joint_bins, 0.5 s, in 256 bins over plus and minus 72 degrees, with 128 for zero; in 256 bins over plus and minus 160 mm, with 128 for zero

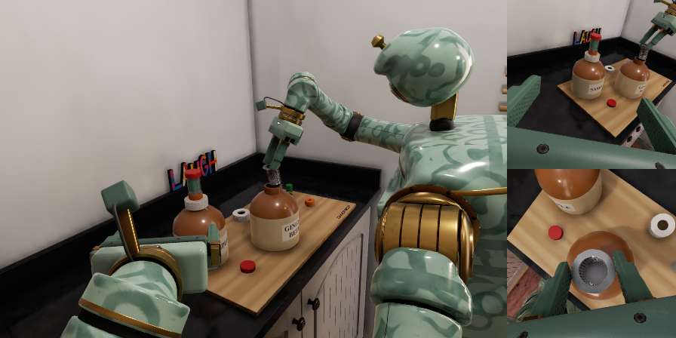R joints 94 36 -57 115 -134 119 -9, 469 -97 1164, 32 32 -89, 71 -70 0, 48. L joints 1 53 56 118 -87 98 -63, 365 391 1224, 60 -77 -19, -79 -60 -6, 110. Torso joints 325. Base. Camera 49 667 1450, 50 -80 -33, -86 -51 -6

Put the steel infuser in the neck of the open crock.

118 131 132 135 125 118 133 107 128 128 128 128 128 128 128 255 128 128 128 128
